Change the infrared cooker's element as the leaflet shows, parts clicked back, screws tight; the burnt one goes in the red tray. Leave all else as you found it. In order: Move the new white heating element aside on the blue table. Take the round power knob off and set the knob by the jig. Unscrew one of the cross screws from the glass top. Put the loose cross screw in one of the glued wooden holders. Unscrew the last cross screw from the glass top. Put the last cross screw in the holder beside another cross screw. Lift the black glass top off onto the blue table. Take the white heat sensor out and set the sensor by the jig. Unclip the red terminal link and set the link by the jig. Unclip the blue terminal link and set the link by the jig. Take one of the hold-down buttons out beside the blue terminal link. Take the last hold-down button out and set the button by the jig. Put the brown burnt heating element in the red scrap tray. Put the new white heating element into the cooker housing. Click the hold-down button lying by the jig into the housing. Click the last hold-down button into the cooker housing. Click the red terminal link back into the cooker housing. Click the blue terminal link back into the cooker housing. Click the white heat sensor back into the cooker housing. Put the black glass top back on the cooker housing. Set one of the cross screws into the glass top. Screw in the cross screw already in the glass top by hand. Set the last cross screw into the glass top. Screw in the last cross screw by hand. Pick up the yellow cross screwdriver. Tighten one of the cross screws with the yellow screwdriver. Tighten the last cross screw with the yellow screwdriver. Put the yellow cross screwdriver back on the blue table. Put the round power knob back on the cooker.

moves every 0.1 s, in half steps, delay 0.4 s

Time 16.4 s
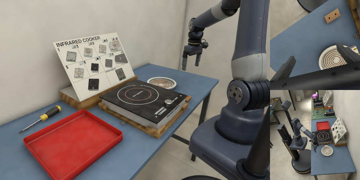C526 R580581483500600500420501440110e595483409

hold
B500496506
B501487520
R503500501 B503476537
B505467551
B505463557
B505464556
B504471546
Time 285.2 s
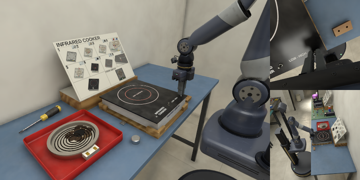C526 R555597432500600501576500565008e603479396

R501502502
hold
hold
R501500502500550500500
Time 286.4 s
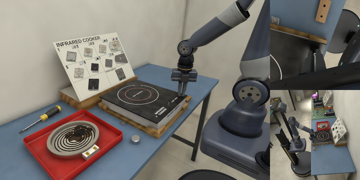C526 R556599432500600500597500477008e602479397

R502500499499618498500
R500500500499618498500
R500500500499618498500
R500500500502618499500
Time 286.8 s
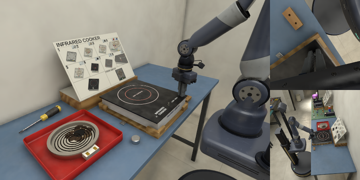C526 R556599432500600500543500410008e602479397

R500500500502620499500
R500500500500618500500
R498500501500618500500
R498500501500618500500
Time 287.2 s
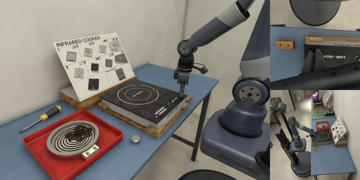C526 R556599432500600499457500410008e602479397

R498500501500618500500
R499500503500618500500
R499500503500620500500
R499500503501618497500
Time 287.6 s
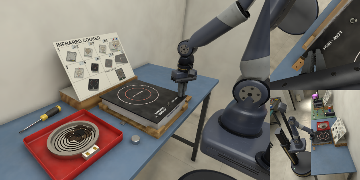C526 R556599432500600500403500478008e602479397

R499500503501616497500
R501500502500618500500
R501500502500618500500
R501500502502618499500
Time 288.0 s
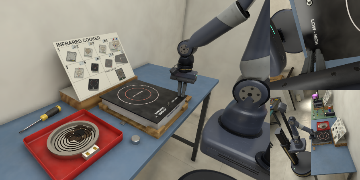C526 R555599432500600500422500562008e602479397

R501500502502612499510
R501500502500570500507
hold
hold
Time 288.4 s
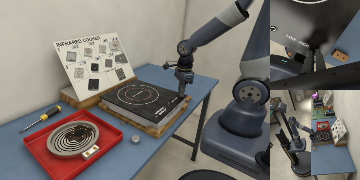C526 R555599432500600500499500600008e601479398

hold
hold
hold
hold
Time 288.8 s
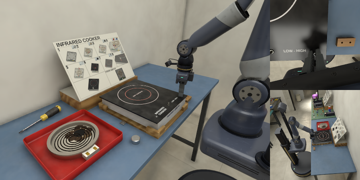C526 R555599432500600500540500591008e601479398

R503498501500492500500
R502498499500452500500
R502500499500406500500
R502500499501384502500
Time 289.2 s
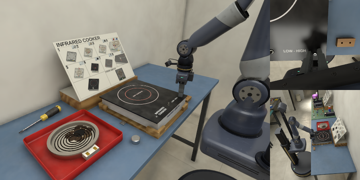C526 R555599432500600500540500592015e601479398

R502500499501382502500
R502500499500382500500
R501500502500382500500
R501500502498382501500
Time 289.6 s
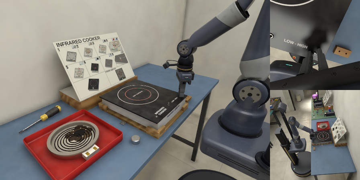C526 R555599432500600500494500600015e602479398

R500498500498384501500
R500498500500382500500
R502500499500380500500
R502500499500382500500
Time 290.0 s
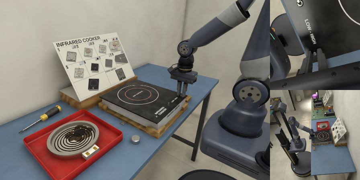C526 R555599432500600500418500557015e602479397

R501500502500382500500
R501500502498382501500
R500500500498382501500
R500500500501382502500
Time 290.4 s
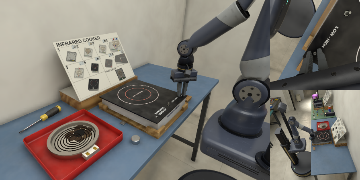C526 R556599432500600500404500472015e602479397

R502500499501382502500
R503500501500380500500
R501498502500382500500
R500498500500382500500
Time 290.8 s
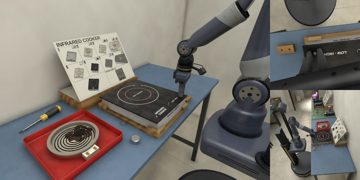C526 R555599432500600500462500408015e602479398

R500500500500382500500
R501500502500382500500
R501500502498380501500
R502500499499382503500
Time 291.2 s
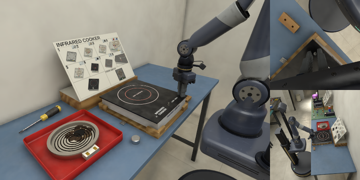C526 R555599432500600500549500413015e602479397

R502500499501382502500
R500498500501380502500
R500498500500388500485
R501500502500432500500
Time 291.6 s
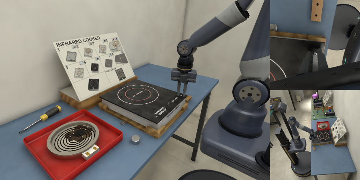C526 R555599432500600500599500483015e602479398

R501500502500476500500
hold
hold
hold
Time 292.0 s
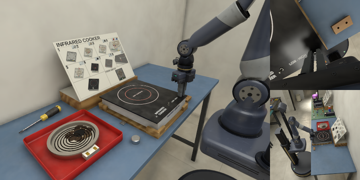C526 R556599432500600500579500561009e602479397

R501500502500550500500
R501500502500600500500
R501500502500618500500
R501500502500618500500
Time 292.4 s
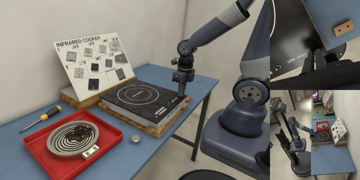C526 R556599432500600500576500565007e602479397

R501500502502618499500
R501500502501620497500
R501500502499620498500
R501500502500616500500
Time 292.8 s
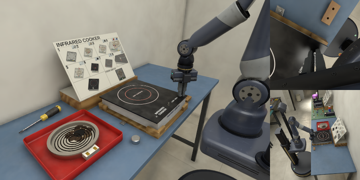C526 R556599432500600500600500500007e602479397

R501500502500618500500
R501500502500620500500
R501500502500618500500
R501500502499616498500
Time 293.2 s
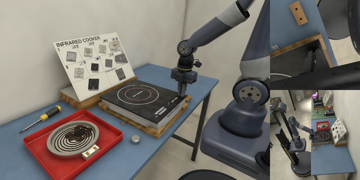C526 R556599432500600500563500422007e602479397

R501500502499618498500
R501500502502618499500
R501500502502618499500
R501500502500618500500
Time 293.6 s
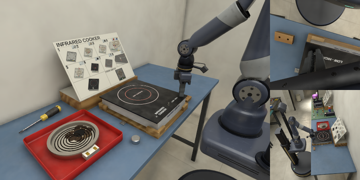C526 R556599432500600500478500402007e602479397

R501500502500620500500
R501500502500618500500
R501500502500618500500
R501500502500618500500
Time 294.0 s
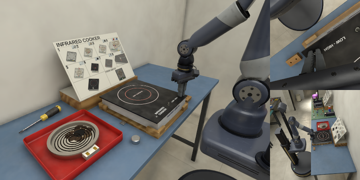C526 R556599432500600500410500456007e602479397

R501500502499618498500
R501500502499618498500
R501500502502618499500
R501500502502618499500
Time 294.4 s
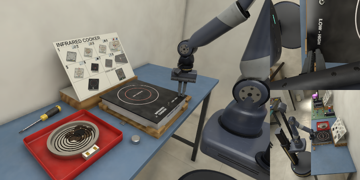C526 R556599432500600500410500543007e602479397

R501500502500618500500
R501502502500610500510
R501500502500570500508
hold
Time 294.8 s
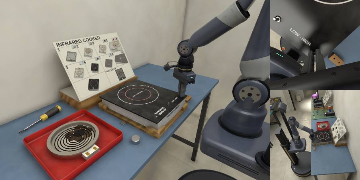C526 R556599432500600500477500597007e602479397

hold
R502500499500492500500
R502500499500450500500
R500500500500406500500
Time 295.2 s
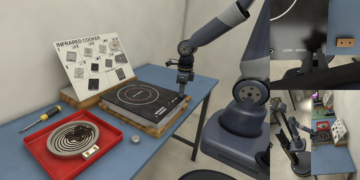C526 R556599432499600500540500591015e602479397

R500500500500384500500
R500500500500382500500
R500498500500382500500
R500498500500380500500
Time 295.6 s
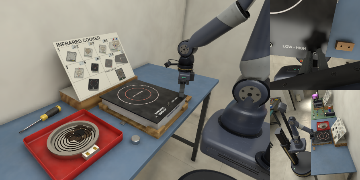C526 R556599432500600500516500599015e602479397

R503500501499382503500
R503500501498382501500
R500500500500382500500
R500500500500382500500
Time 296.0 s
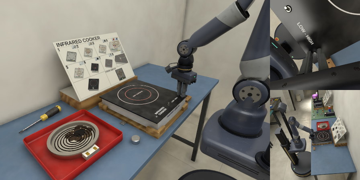C526 R555599432500600500433500574015e602479397

R502500499500382500500
R501500502498382501500
R501500502498382501500
R500500500501380502500
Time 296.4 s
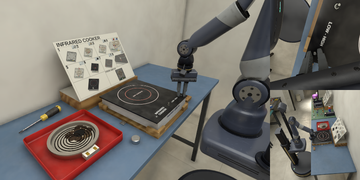C526 R555599432500600500400500494015e602479397

R502498499501382502500
R502498499500382500500
R501500502500382500500
R501500502500382500500
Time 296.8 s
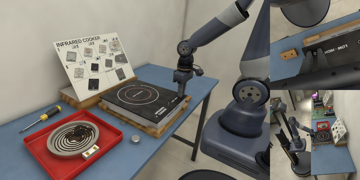C526 R555599432500600500443500418015e601479398

R500500500500382500500
R500500500500382500500
R501500502500382500500
R501498502498382501500
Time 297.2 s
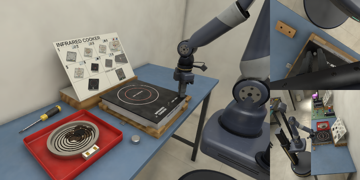C526 R556599432500600500528500404015e602479397

R502498499498382501500
R502500499501384502500
R500500500501382502500
R500500500500390500485
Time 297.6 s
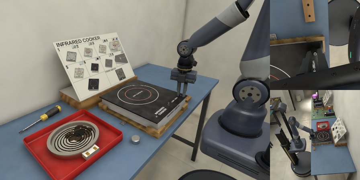C526 R555599432500600500593500463015e602479398

R501500502500432500500
hold
hold
R500500500500500500500
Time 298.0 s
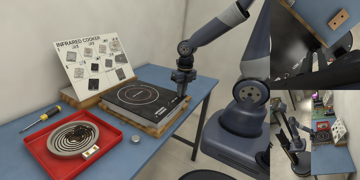C526 R555599432500600500588500548014e602479397

hold
hold
R501500502500550500500
R501500502500600500500
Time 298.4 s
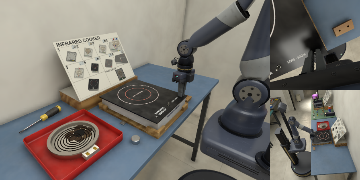C526 R556599432500600500576500564007e602479397

R501500502500616500500
R500500500500618500500
R500500500500620500500
R500500500500618500500
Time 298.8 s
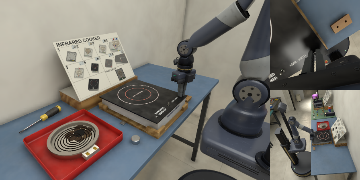C526 R556599432500600500590500543007e602479397

R500500500500618500500
R500500500499618498500
R500500500499618498500
R501502502500618500500
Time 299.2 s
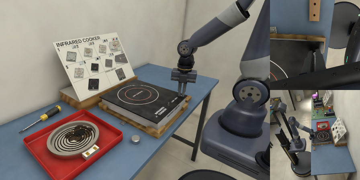C526 R556599432500600500590500457007e602479397

R501502502500620500500
R501502502500620500500
R500502500500620500500
R500502500499618498500
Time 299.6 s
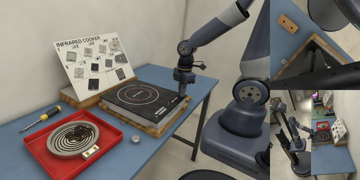C526 R556599432500600500523500403007e602479397

R501502502499616498500
R501502502500620500500
R501502502502618499500
R501502502502620499500
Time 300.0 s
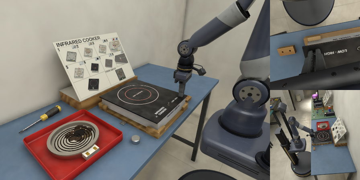C526 R556599432500600500438500422007e602479397

R501502502500618500500
R501502502500618500500
R501502502500618500500
R501502502500618500500
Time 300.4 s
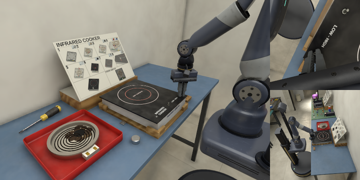C526 R556599432500600500400500500007e602479397

R501502502499618498500
R501502502499618498500
R501502502501618497500
R501502502502610499510
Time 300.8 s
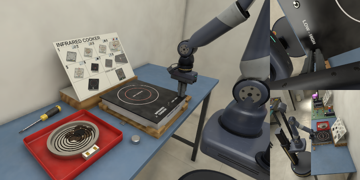C526 R556599432500600500438500578007e602479397

R501502502500568500508
R502502499500526500500
hold
R500498500500490500500
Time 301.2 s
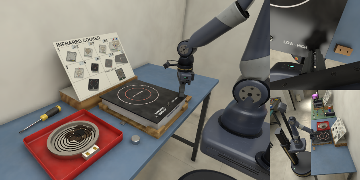C526 R555599432500600500521500598008e601479398

R501498502500450500500
R501498502500406500500
R502498499500384500500
R500498500500382500500
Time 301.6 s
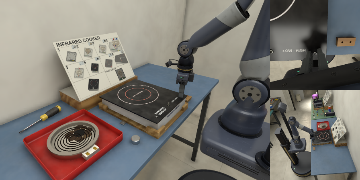C526 R556599432500600500540500592015e602479398

R500500500498382501500
R501500502498380501500
R503500501501382502500
R502500499501382502500
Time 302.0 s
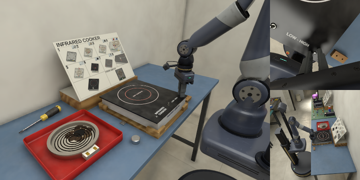C526 R556599432500600500472500596015e602479397

R500500500498380501500
R500500500498382501500
R501500502500382500500
R503498501500382500500
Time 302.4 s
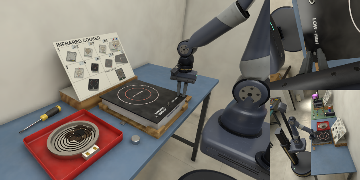C526 R556599432500600500407500538015e602479397

R500498500500380500500
R500500500501380502500
R500500500501382502500
R503500501500382500500
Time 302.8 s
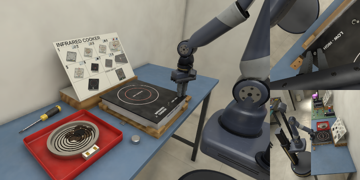C526 R556599432500600500412500452015e602479398

R503500501500382500500
R500500500500382500500
R500500500500382500500
R500500500500380500500
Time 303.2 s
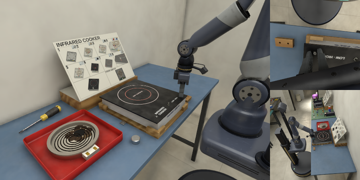C526 R555599432500600500483500401015e602479397

R501500502500382500500
R501498502500380500500
R502498499498382501500
R502500499498384501500
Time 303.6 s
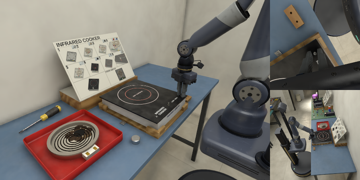C526 R555599432500600500567500425015e602479397

R500502500501382502500
R500502500501390502485
R502500499500430500500
R501500502500476500500
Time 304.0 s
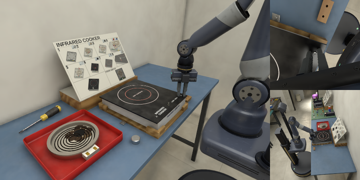C526 R556599432500600500600500506015e602479397

hold
hold
hold
R501500502500550500500
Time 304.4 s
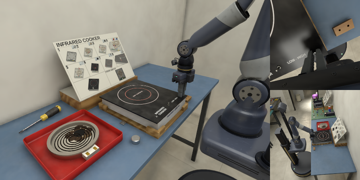C526 R556599432500600500576500564008e602479398

R501500502500600500500
R501500502500618500500
R501500502500618500500
R501500502502618499500
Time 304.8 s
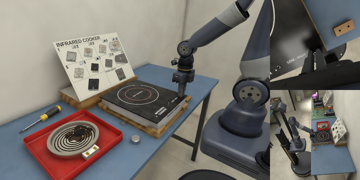C526 R556599432500600500579500561008e601479398

R501500502501618497500
R501500502499618498500
R501500502500620500500
R501500502500618500500
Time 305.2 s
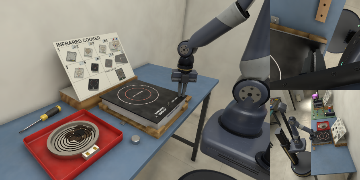C526 R556599432500600500598500478008e602479398

R501500502500620500500
R501500502499618498500
R501500502499618498500
R501500502502618499500
